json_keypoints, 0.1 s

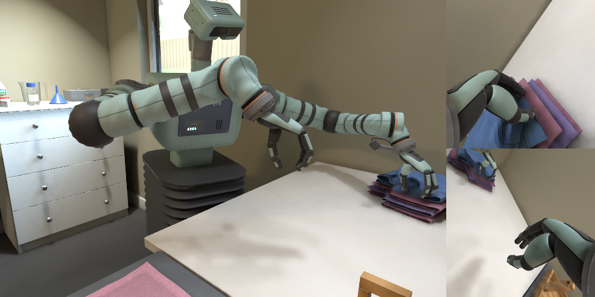R 577 -13 202, 6 7 -100, 64 76 9, 24, tips 13 21 104, 18 58 105, 3 58 105. L 577 444 61, 1 0 -100, -99 -11 -1, 31, tips 13 -17 104, 17 -60 105, 3 -60 105. Base. Camera 1008 -382 366, -86 44 -23, 45 89 1
{"right": {"points": [570.0, -21.4, 321.5, 562.7, -30.3, 200.0, 591.1, 3.6, 203.9], "thumb": [12.8, 20.9, 104.3], "index": [17.7, 57.9, 105.2], "middle": [3.3, 58.0, 105.1]}, "left": {"points": [576.8, 444.4, 180.9, 552.2, 441.4, 60.8, 602.7, 447.0, 61.0], "thumb": [13.0, -16.5, 104.0], "index": [17.2, -59.8, 105.4], "middle": [3.2, -60.1, 104.7]}, "base": [0.0, 0.0, 0.000]}

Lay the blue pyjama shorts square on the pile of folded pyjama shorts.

{"right": {"points": [570.0, -21.5, 321.4, 562.8, -30.5, 199.9, 591.2, 3.5, 203.8], "thumb": [12.7, 20.5, 104.2], "index": [17.7, 57.8, 105.2], "middle": [3.1, 58.4, 105.4]}, "left": {"points": [576.0, 444.2, 184.8, 552.6, 441.4, 64.4, 603.4, 447.1, 65.2], "thumb": [13.1, -17.0, 104.5], "index": [17.3, -59.8, 105.4], "middle": [3.3, -60.6, 104.7]}, "base": [0.0, 0.1, 0.000]}
